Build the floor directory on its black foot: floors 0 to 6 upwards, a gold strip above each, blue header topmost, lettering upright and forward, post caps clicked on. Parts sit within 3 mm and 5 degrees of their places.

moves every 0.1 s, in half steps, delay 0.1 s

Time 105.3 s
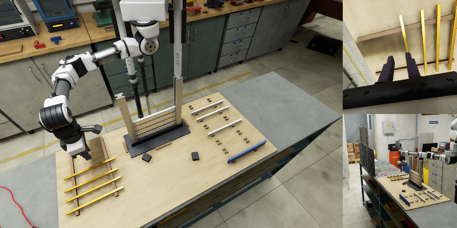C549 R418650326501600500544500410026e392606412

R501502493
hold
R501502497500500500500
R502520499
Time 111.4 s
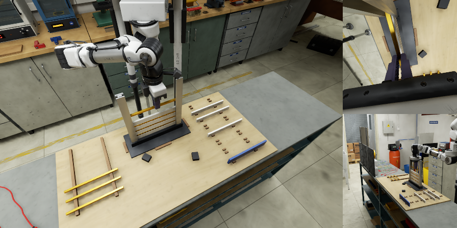C549 R485625366501600501544500410007e403585399

R500536500
R500514500
hold
R500500500
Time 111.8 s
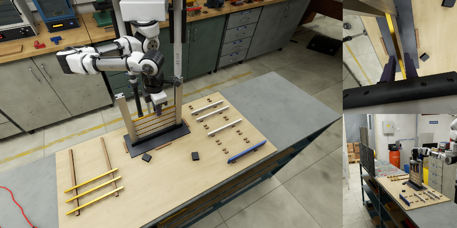C549 R485631366500600500544500410020e402590399

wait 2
Re497490504
Re496458514
Re496430522
Re500422525
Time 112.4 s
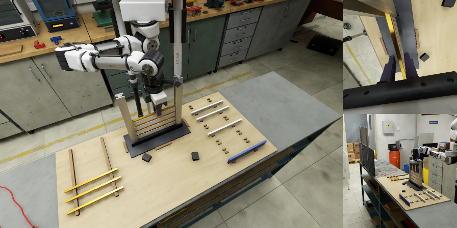C549 R485632366500600500544500410020e402586400

Re505418527
Re511416528
Re515418528
Re520422528
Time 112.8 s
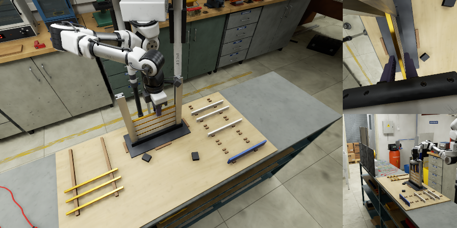C549 R485631366500600500543500410020e403569405

Re525422530
Re530426530
Re524444523
hold
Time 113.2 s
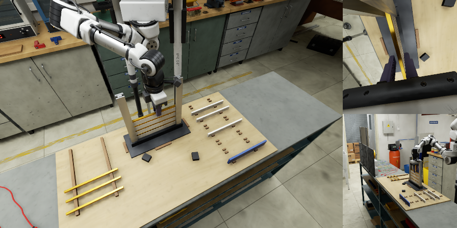C549 R485631366500600500543500410020e409553411

hold
hold
R500486500
R504454503502500499500
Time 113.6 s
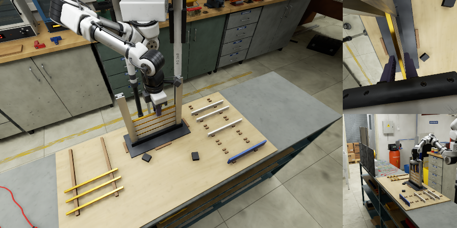C549 R485631366501600500544500410020e410550412

R504422503
R501400502
R502392504
R511388508
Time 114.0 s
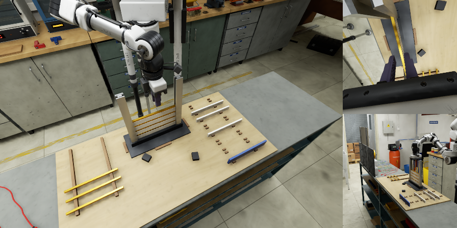C549 R486614366501600500544500410020e410548415

R525392516500500500506
R544402526
R564422538
R583448549
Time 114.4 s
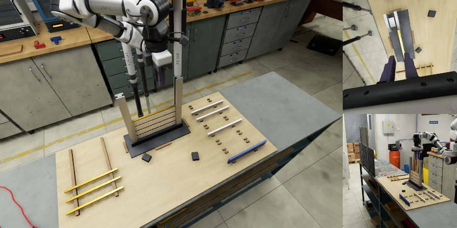C549 R492593370501600500544499410026e412546415

R594476556
R597498559
R595518558
R592534557
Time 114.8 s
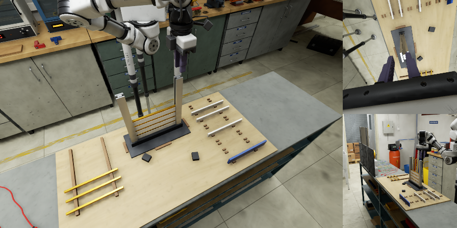C549 R511589382501600500544500410026e422546405

R587550553
R581564549
R574574544
R566584539
